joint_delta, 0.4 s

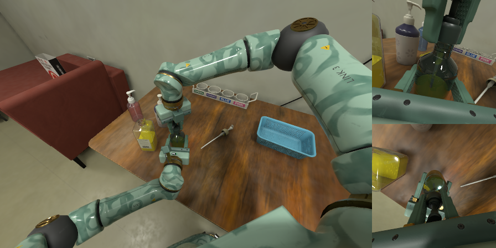R joints 113 24 -115 97 -104 84 -145, 502 -107 151, -1 -1 -100, 15 -99 1, 29. L joints 49 7 -90 88 -27 -69 -68, 512 -116 72, 90 -42 -13, -42 -91 0, 62. Torso joints 272. Base. Head -20 48. Camera 167 -27 555, 63 -23 -74, -34 -94 0

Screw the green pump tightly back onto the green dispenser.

R494503503495504493494495 L504497497498504500490495 B500500500 E501500
